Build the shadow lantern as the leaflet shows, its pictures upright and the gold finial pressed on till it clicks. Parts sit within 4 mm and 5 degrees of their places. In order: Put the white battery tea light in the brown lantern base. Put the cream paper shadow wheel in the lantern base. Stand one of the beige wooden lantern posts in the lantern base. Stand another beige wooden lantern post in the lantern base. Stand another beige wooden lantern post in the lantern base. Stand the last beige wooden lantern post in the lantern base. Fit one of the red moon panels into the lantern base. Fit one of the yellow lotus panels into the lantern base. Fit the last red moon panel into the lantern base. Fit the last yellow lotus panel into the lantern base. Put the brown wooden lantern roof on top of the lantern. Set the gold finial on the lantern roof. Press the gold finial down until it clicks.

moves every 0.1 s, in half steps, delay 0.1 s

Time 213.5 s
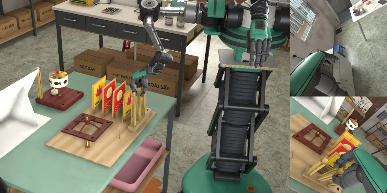C530 R503714637500600500409500542015t515530625i524560626m507560626r490540566l479539559e513637705 L606637579500600500509500600096t515512623i521394624m504394625r487393622l472396602e692605622

Rt501509497i499497498m499498498r500500498l500500499
Rt501513497r500500497l501500497
Rt501511497i499496499m500497498
Ri499494498m500495498r500500497
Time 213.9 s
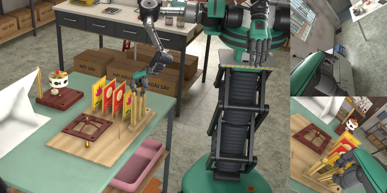C530 R503714637500600500409500542014t515532624i524560626m506560626r490540564l479539558e513637705 L606637579500600500509500600096t515512623i521394624m504394625r487393622l472396602e692605622

R500494502t501508498r500500497l501500498
R500486500l500500498
R500472500t501509498r500500497l500500498
R502458500i499495499m500496499l500500498
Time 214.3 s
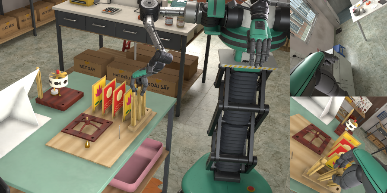C530 R503712637500600500409500542013t515531624i524560625m506559625r491540561l479539555e513637706 L606637579500600500509500600096t515512623i521394624m504394625r487393622l472396602e692605622

R502456502r500501497l500501498
R500462500
R500478500
R500490500i499494498r499501499l500501498
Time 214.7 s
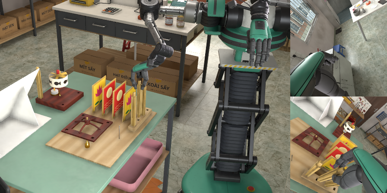C530 R503704637500600500409500542013t515531625i524560626m507560626r491541558l479540553e513635708 L606637579500600500509500600096t515512623i521394624m504394625r487393622l472396602e692605622

hold
hold
R500474500r500501499l500501499
R500446500
